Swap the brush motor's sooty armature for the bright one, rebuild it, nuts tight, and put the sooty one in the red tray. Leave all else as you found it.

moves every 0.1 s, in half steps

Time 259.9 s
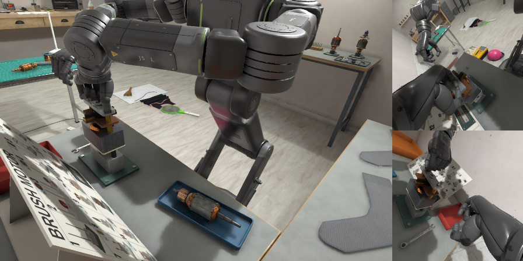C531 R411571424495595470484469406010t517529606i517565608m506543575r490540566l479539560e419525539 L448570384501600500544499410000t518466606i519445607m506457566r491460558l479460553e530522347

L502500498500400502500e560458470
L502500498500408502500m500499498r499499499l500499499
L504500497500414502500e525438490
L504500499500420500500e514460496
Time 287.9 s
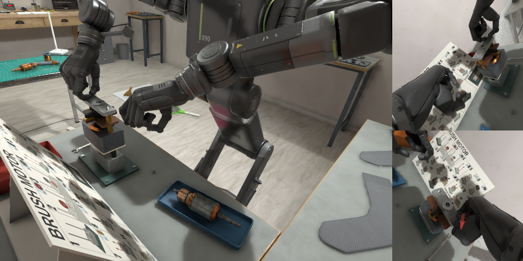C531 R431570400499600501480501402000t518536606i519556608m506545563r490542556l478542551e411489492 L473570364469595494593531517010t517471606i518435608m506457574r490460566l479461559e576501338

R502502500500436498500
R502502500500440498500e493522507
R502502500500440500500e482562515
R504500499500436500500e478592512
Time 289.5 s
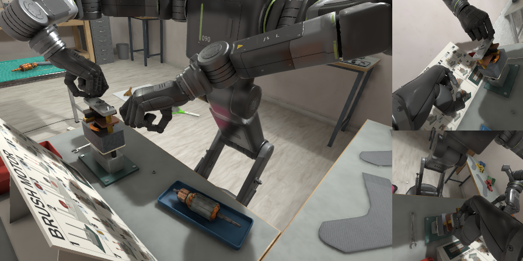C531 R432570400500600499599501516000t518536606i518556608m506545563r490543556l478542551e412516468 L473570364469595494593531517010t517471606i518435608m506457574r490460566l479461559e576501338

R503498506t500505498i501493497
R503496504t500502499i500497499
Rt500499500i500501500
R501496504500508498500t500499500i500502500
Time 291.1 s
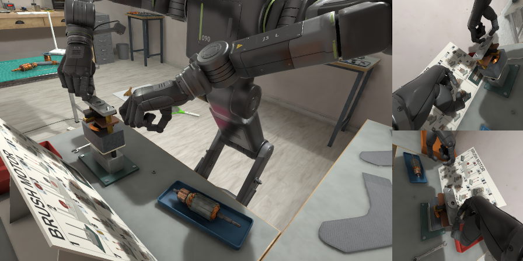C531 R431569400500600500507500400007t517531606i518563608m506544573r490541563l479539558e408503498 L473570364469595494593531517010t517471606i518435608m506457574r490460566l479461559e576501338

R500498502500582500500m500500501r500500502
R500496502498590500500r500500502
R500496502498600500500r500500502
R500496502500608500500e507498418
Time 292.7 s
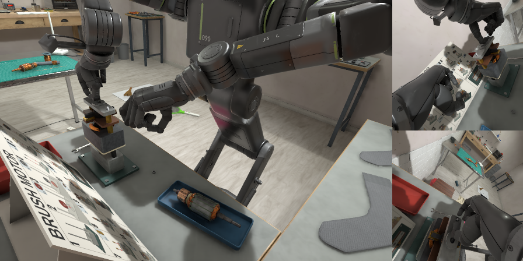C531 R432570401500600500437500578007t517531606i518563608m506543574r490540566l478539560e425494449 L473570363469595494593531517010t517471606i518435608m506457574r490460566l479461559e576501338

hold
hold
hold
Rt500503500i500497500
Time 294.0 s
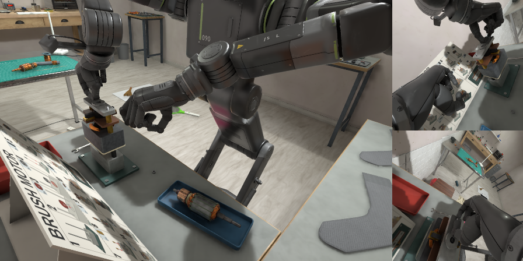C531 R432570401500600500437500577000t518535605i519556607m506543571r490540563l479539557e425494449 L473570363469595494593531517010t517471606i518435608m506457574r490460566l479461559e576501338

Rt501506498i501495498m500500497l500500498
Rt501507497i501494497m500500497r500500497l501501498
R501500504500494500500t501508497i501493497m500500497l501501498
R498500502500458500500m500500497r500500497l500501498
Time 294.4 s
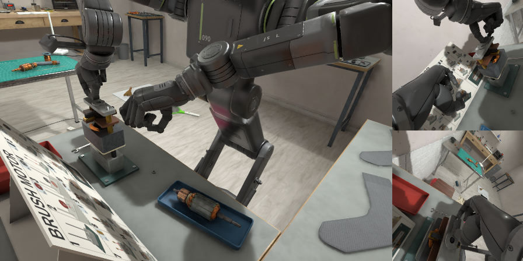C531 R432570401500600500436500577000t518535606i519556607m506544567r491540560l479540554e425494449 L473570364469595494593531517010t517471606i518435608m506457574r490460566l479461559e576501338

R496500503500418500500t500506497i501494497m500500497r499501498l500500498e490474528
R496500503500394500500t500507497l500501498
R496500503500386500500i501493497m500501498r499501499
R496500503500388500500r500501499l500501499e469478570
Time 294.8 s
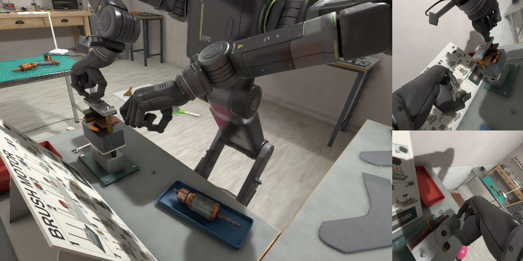C531 R432570401500600500403500524000t518536606i519556607m506544564r490541558l479541552e422489457 L473570364469595494593531517010t517471606i518435608m506457574r490460566l479461559e576502338

R496500501500388500500m500501499r500501499
R498500500500386500500e466486590
R498500500500386500500
R498500500500388498500r500501499e470502602
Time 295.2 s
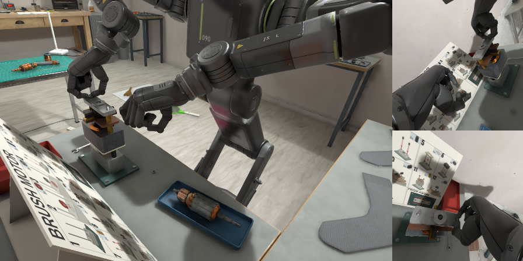C531 R431570401499600501413500451000t518536606i519556608m506545563r490542557l478541551e415486473 L473570364469595494593531517010t517471606i518435608m506457574r490460566l479461559e576501338

R500500500500390498500
R500500500500392500500e485504583
R502500500500398500500e497490557
R502500500500412500500e508472527
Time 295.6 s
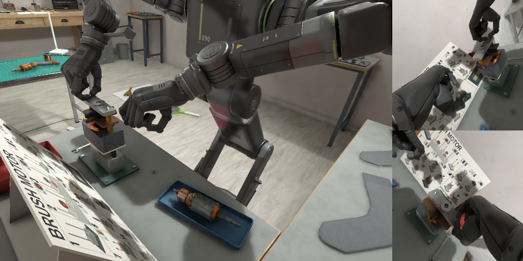C531 R431570401499600501460501408000t518536606i519556608m506545563r490542556l478541551e412486489 L473570364469595494593531517010t517471606i518435608m506457574r490460566l479461559e576502338

R502500500498430498500
R500500500498444498500e503490506
R500500500498450498500e488528514
R500500500500446500500e474570524
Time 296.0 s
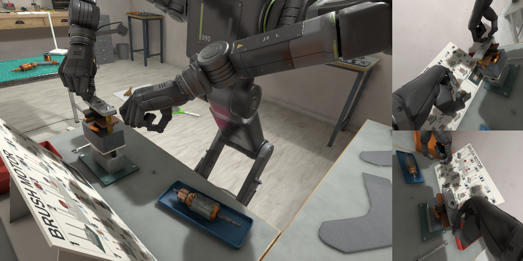C531 R431570400500600500510500400000t517536606i519555608m506545563r490542556l478541551e413485491 L473570364469595494593531517010t517471606i518435608m506457574r490460566l479461559e576501338

R502500500500440500500e469598523
R502498500500434500500e474606512
R502498500500428500500e481606495
R502500502500412500500e489600471 Le500498500
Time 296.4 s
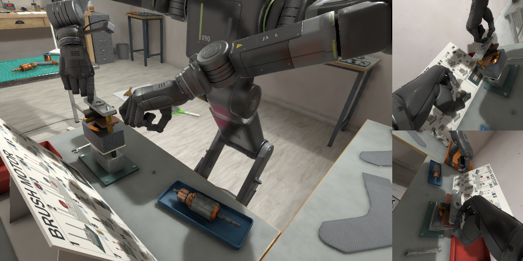C531 R432570400499600500550500413000t517536606i519556608m506545563r490542556l478541551e408504494 L473570364469595494593531517010t517471606i518435608m506457574r490460566l479461559e576501338

R504500501500396500500
R504500501500388498500
R505500503502386500500e515524402
R505500503500386500500
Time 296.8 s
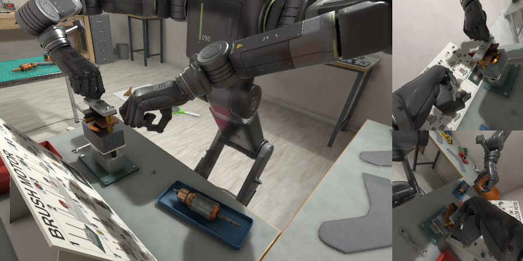C531 R432570400500600500591500459000t517536606i519556608m506545563r490542556l478541551e408515481 L473570364469595494593531517010t517471606i518435608m506457574r490460566l479461559e576501338

R505500503500396500500t502506497i502493495e526504407
R505500503502434500500
R503500504502472502500
hold
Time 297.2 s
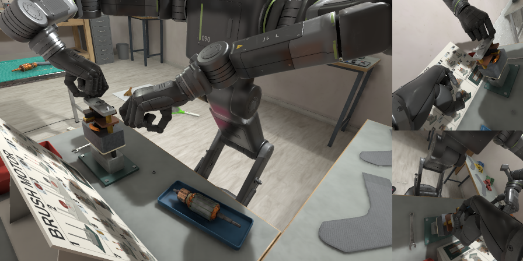C531 R433570400501600500599499515000t518536605i520555607m506545563r490542556l478541551e412515468 L473570363469595494593531517010t517471606i518435608m506457574r490460566l479461559e576501338

hold
R501496504t501505499i500495498
R501494504t500501499i500499499
Rt500499500i500501500
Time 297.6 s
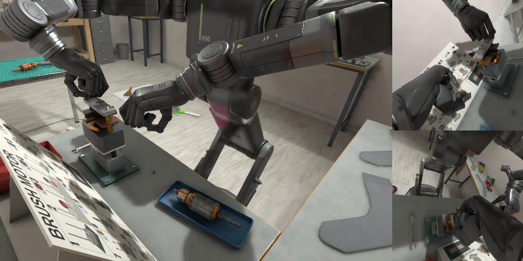C531 R433570400500600500599500516000t517535606i520556608m506545563r490542556l478541551e412515468 L473570364469595494593531517010t517471606i518435608m506457574r490460566l479461559e576501338

R501494504500506500500t500499499i500501499
R500496502500542500500t500498500i500502499
R498498500500582500500t500497500i500503500e479494572
R496498503500608500500t500496500i500504500
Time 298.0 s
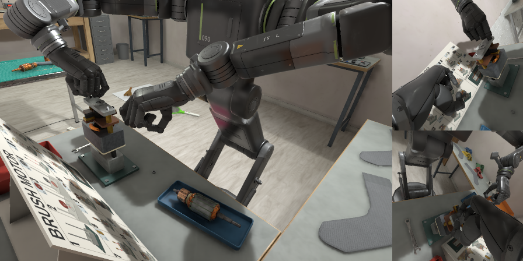C531 R432569400500600501598500481004t517533605i520559607m506545563r490542556l478541551e410515474 L473570364469595494593531517010t517471606i518435608m506457574r490460566l479461559e576501338

R496496503498612500500
R496498503498612500500t500500501i499503501m500499505r500500503l500499502e488476591 Le498500500
R498498500498608500500m500498507r500499504l500498505
R500496502498596500500t500501501m500499509r500500505l500499504e501446557
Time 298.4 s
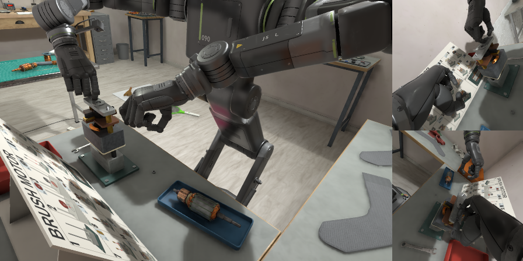C531 R431570400499600500560501420006t517532606i519562608m506543568r490542559l478540554e407510492 L473570364469595494593531517010t517471606i518435608m506457574r490460566l479461559e576501338

R502496502498584498500i499501500r500500504
R500496502498576498500m500501504r500500503l501500502
R500498502500572498500
R500498502500570500500r500500502l500500502e501490506
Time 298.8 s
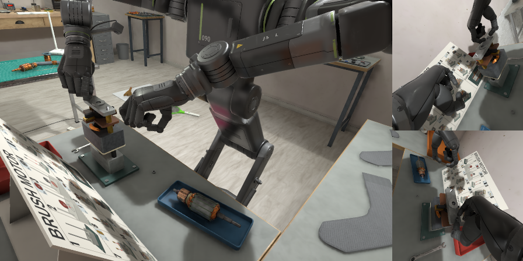C531 R431569400500600500514500401007t517532606i518563608m506544573r490542563l479540557e408501497 L473570364469595494593531517010t517471606i518435608m506457574r490460566l479461559e576501338

R503498504500572500500t500499500m500500501r500500502l500500502e496526501
R501498504500582500500e493554491
R498496502500596500500r500499501
R498498502500610500500r500499501l500500501
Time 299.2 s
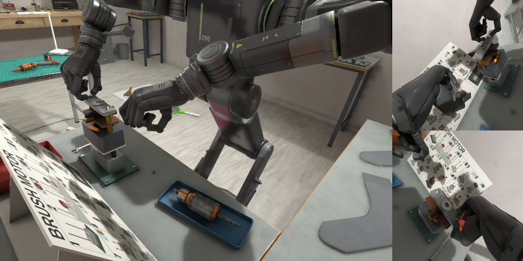C531 R431570401501600501466501406008t517531606i518563608m507544574r490542565l478540559e407508495 L473570364469595494593531517010t517471606i518435608m506457574r490460566l479461559e576501338

R500496502498614502500
R502496502500614502500r500499501
R503498504500614502500e525494387
R503498504502614500500e529484392
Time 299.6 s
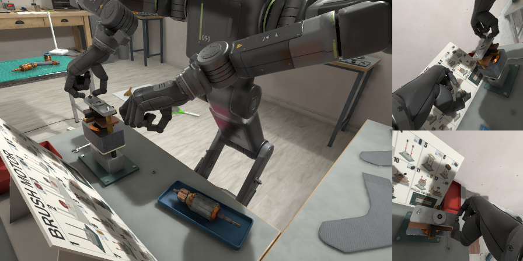C531 R431569401500600499407500464008t517531606i518563608m507544574r490540566l478540559e409509478 L473570364469595494593531517010t517471606i518435608m506457574r490460566l479461559e576501338

R505500505502614500500e540464392
R505498505502614500500e551436399
R505496503502614502500e560420405
R503498504504616501500e567420414
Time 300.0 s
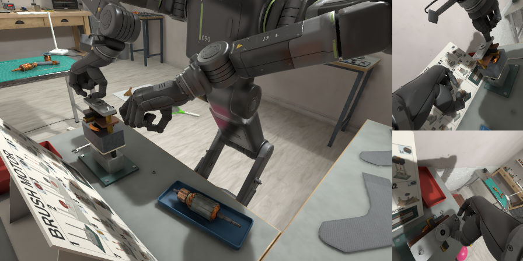C531 R432570402500600500408500538008t517531606i518563608m507544574r490540566l478540559e418498458 L473570364469595494593531517010t517471606i518435608m506457574r490460566l479461559e576501338

R504496501502614500500e556448434
R502496502500588500500
R500500502500546500500
R499504504
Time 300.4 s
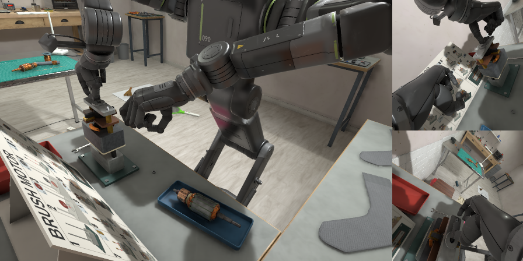C531 R432570401500600500437500577008t517531606i518563608m507544574r490540566l478540559e426493449 L473570363469595494593531517010t517471606i518435608m506457574r490460566l479461559e576501338

hold
hold
hold
Rt500503500i500497500
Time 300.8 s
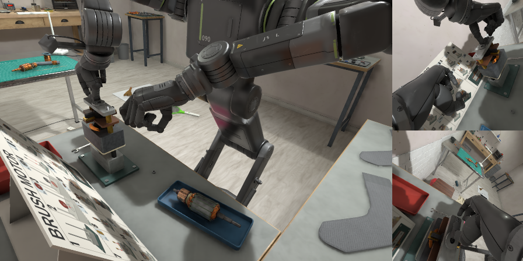C531 R432570401500600501437500577008t517531606i518563608m507544574r490540566l478540559e426493449 L473570364469595494593531517010t517471606i518435608m506457574r490460566l479461559e576501338

Rt500505500i500495500
hold
Rt500503500i501495500
Rt500499499i500499499
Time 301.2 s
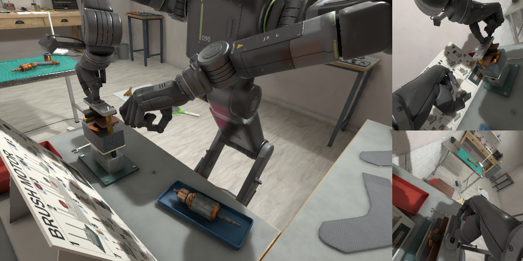C531 R432570401500600500436500577001t517534607i519557608m507544574r490540566l478540559e426493449 L473570364469595494593531517010t517471606i518435608m506457574r490460566l479461559e576501338

Rt501501498i501497498m500500498r500500498l501500499
Rt501502498m500500497r500500497l501500497
Rt501504498i501496498m500500497
Rt500504499m500500497r500500497
Rm500500497r500500497l501500498
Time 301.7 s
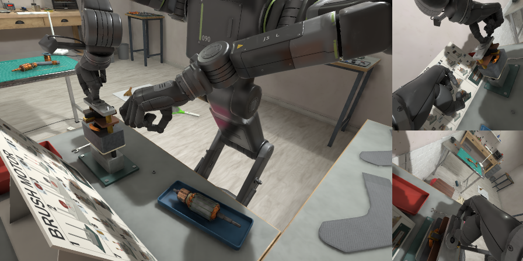C531 R432570401500600501436500577000t518535605i519556607m507544571r490540563l479540557e426493449 L473570364469595494593531517010t517471606i518435608m506457574r490460566l479461559e576501338

Ri500497499m500500497l501500498
Ri500496499m500500497r500500497l500500498
R501498504500492500500t500504498m500500497l500500498
R499498504500454500500m500500497r500501497l500500498
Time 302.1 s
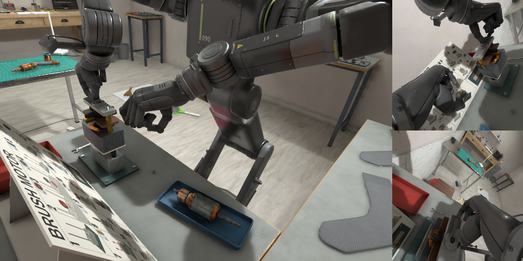C531 R432570401500600501435500576000t518535606i519556607m507544567r490540560l479540554e425493449 L473570364469595494593531517010t517471606i518435608m506457574r490460566l479461559e576501338

R497498505498416500500e487472532
R496498503498392500500m500500497l500501498
R496498503500388500500t501504499m500501498r499501498
R496500503500388500500e472478567
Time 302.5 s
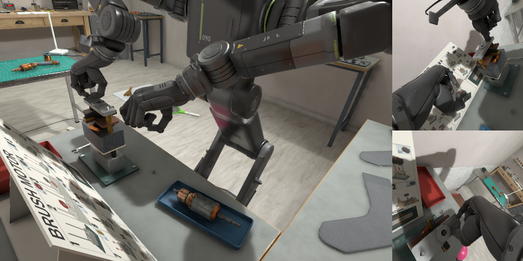C531 R432570401500600500403500522000t518535605i519556607m507544563r490541557l479541552e422488457 L473570364469595494593531517010t517471606i518435608m506457574r490460566l479461559e576501338

R496498501500388500500
R498498500500388500500t500505498i501496498r500502499l500501499e467488588
R498498500500388500500
R498500500500390500500e469508598
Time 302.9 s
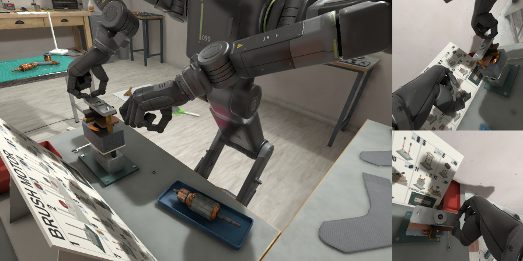C531 R431570401500600501414500449000t518535606i519556607m507545563r490543556l478542551e416486474 L473570364469595494593531517010t517471606i518435608m506457574r490460566l479461559e576501338

R500500500498392500500e469528600
R500498500498398500500
R500500500500402500500
R500498500500414500500
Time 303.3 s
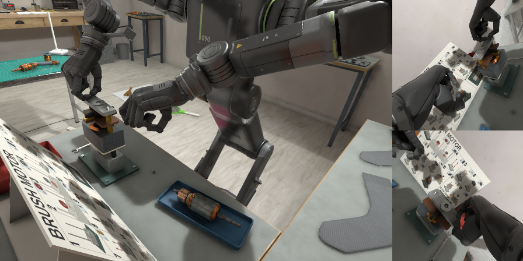C531 R431570401499600501467500406000t518536605i519556607m507545563r490543556l478542551e411489490 L473570364469595494593531517010t517471606i518435608m506457574r490460566l479461559e576501338

R502500500500428498500
R502498500500438498500
R500498498500442500500e490530512
R500498498498438500500e478572518
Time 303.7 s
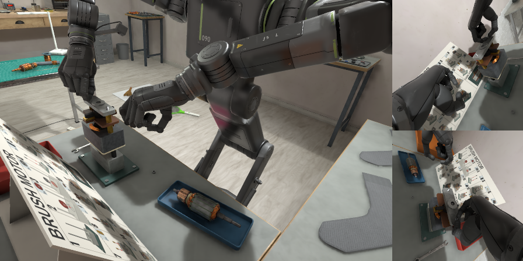C531 R431570400500600501512501401000t517536606i519556607m507545563r490543556l478542551e411489493 L473570364469595494593531517010t517471606i518435608m506457574r490460566l479461559e576501338

R502500500498434500500e476598514
R502500502498430500500e482598501
R502500502500422500500e489598483 Le500500500
R504500501500406500500
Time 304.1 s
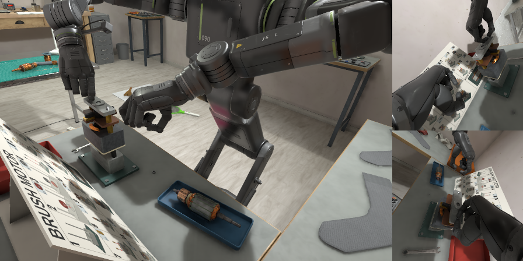C531 R432570400500600500555500417000t517536605i519556607m507545563r490543556l478542551e407508494 L473570364469595494593531517010t517471606i518435608m506457574r490460566l479461559e576501338

R504500501500392500500
R504500501500388500500
R506500501500386500500
R507498503500386500500e526508395
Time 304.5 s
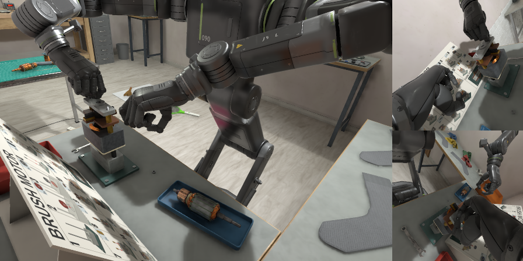C531 R432570400500600500597499474000t517536605i519556607m507545563r490543556l478542551e409517479 L473570364469595494593531517010t517471606i518435608m506457574r490460566l479461559e576501338

R505498503500408500500
R503498504500450502500t501503499
hold
hold
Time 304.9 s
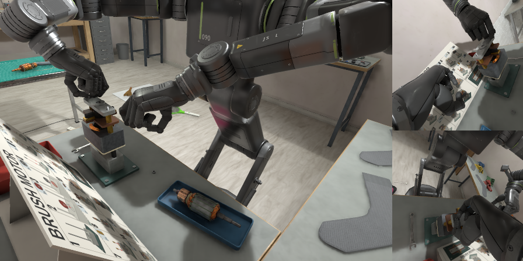C531 R433570400501600500599499516000t517535606i519556607m507545563r490543556l478542551e412517468 L473570363469595494593531517010t517471606i518435608m506457574r490460566l479461559e576501338

hold
R500492502
R500486502
R502480502
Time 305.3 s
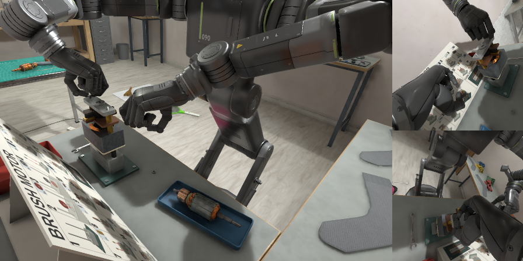C531 R432569400500600500599500516000t518536605i519556608m507545563r490543556l478542551e412516468 L473570364469595494593531517010t517471606i518435608m506457574r490460566l479461559e576501338

R502478502i501495497
R502484502t501505499
hold
Rt501506498
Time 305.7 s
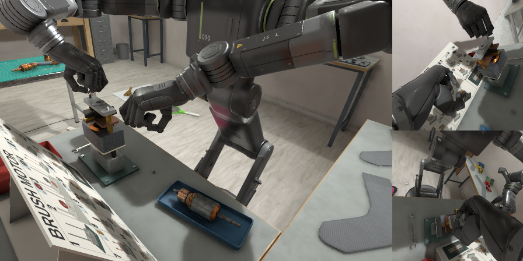C531 R433566400500600500599500516000t518535607i519554607m507545563r490543556l478542551e412515468 L473570364469595494593531517010t517471606i518435608m506457574r490460566l479461559e576501338

R500498502
hold
R504494512500508500500
R508486527500520500500
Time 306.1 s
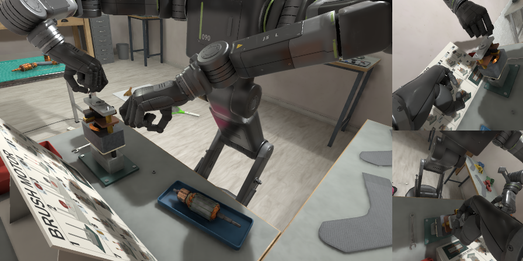C531 R433566400500600500599500514000t518535607i519554607m507545563r490543556l478542551e412515469 L473570364469595494593531517010t517471606i518435608m506457574r490460566l479461559e576501338

R512480549500532500500e478488576
R519480570500540500500e476488605
R527490593500536500500e480492619
R531500608500524498500e489498623
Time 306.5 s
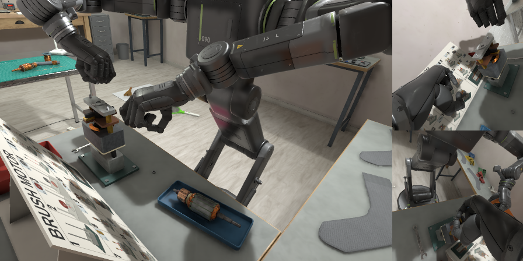C531 R436563413499600500600501491000t518535607i519554607m507545563r490543556l478542551e407513487 L473570364469595494593531517010t517471606i518435608m506457574r490460566l479461559e576501338

R532522612500516498500e498508618
R531542604500512498500e505514611
R525566579500510500500e509526582
R516590548e507534543
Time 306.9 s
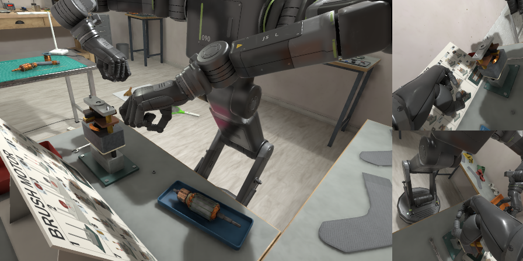C531 R442571432500600500598500481000t518535607i519554607m507545563r490543556l478542551e408516509 L473570364470595494593531517010t517471606i518435608m506457574r490460566l479461559e576501338

R507602519500504500500t501506496i500497499e504540512
R503608504500504500500e501538496
R502610500500506500500
R502608500
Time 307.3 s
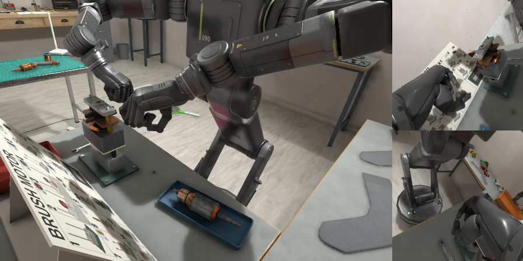C531 R442592435500600500598500478000t518535607i519554607m507545563r490543556l478542551e408523509 L473570364469595494593531517010t517471606i518435608m506457574r490460566l479461559e576501338

R500608502500504500500
R500606500500504500500
R500596500e505538481
R502578502498504500500e505532481
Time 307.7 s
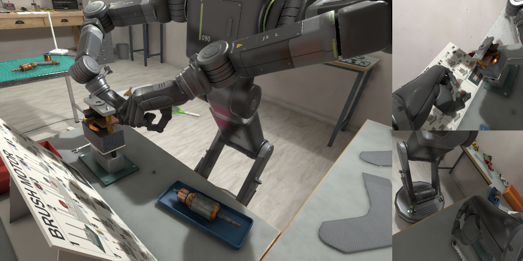C531 R442610435501600500597500476000t518535607i519554607m507545563r490543556l478542551e409533506 L473570364469595494593531517010t517471606i518435608m506457574r490460566l479461559e576501338

R502554502
R502532502
R502516500
hold
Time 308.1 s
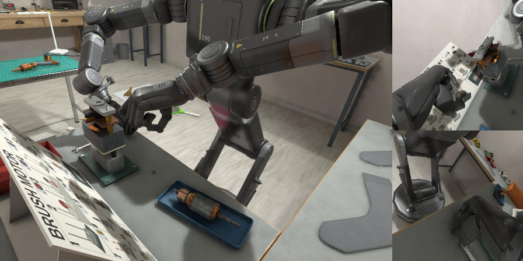C531 R443620435501600500597499474000t518535606i519555607m507545563r490543556l478542551e410536504 L473570364469595494593531517010t517471606i518435608m506457574r490460566l479461559e576501338

Ri500497500
hold
hold
Lt500501501i499498502
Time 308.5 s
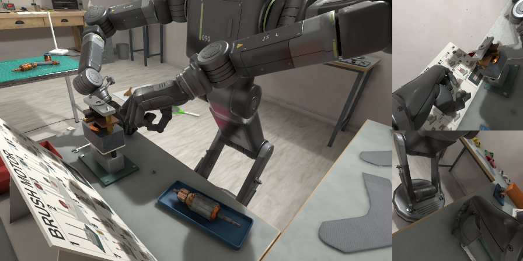C531 R443621434500600499597500474000t518536606i519555608m507545563r490543556l478542551e410536504 L473570364469595494593531517010t517471606i518435608m506457574r490460566l479461559e576501338

R500502502 Lt501507509i498490511
Lt501521517i497476517
Lt501531516i499468513
Lt498532508i500474505
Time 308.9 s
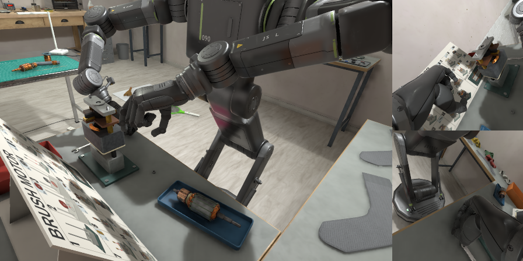C531 R443621434500600499597500474000t518536606i519555608m507545563r490543556l478542551e410536504 L473570364469595494593531517042t518490623i514411625m506457574r490460566l479461559e576501338

Li501483499
Lt497511498
hold
hold
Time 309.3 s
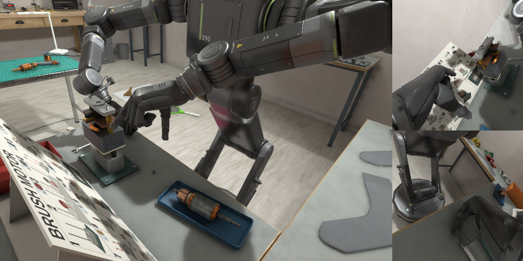C531 R443621434500600499597500474000t518536606i519555608m507545563r490543556l478542551e410536504 L473570364469595494593531517071t515512623i515395624m506457574r490460566l479461559e576501338

Rt500503499i500498499
Rt500499500i500499500
Ri500501500
Rt500498500i500502500
